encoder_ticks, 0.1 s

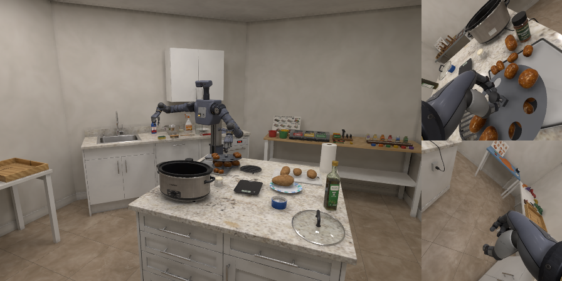R joints 64 69 -54 117 69 -72 30, 520 -291 288, 0 -1 -100, 97 26 0, 22, tips 15 21 124, 15 73 126, 7 43 74, -10 40 66, -21 39 59. L joints -10 44 39 100 39 -78 8, 410 617 151, 0 0 -100, -87 -49 0, 22, tips 15 -27 124, 23 -63 125, 6 -63 126, -10 -43 56, -22 -42 51. Torso joints 866. Base. Camera 1972 1981 715, -69 -69 -22, -71 71 0
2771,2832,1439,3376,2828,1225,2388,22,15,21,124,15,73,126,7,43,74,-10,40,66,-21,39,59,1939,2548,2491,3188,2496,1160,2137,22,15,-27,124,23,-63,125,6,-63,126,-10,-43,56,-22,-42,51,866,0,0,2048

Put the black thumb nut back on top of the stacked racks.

2771,2832,1439,3376,2829,1225,2387,22,15,21,124,15,73,126,7,43,75,-10,40,66,-22,39,59,1938,2546,2490,3187,2495,1163,2136,7,16,-42,120,23,-58,123,6,-54,122,-10,-43,55,-21,-41,51,866,0,0,2048
